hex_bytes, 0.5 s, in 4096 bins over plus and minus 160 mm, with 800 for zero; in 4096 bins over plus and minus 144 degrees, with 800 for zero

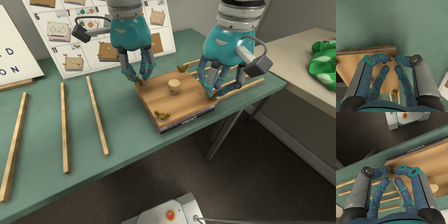R 105 200 238, 1 100 0, -77 1 63, 19, tips 0 -16 123, 16 0 123, 0 16 123, -16 0 123. L -75 200 295, 0 100 0, -92 0 38, 19, tips 0 16 123, 16 0 123, 0 -16 123, -16 0 123. Base. Head -20 50. Camera 1073, 0 77 64, 100 0 0

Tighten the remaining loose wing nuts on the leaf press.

80280A8837FE801AD9FFF8008DC7706C680072F8006B571F94380072681C7F68788007FEADBFFF8007907C27708007AF8008997A889D8007A2800800800800800
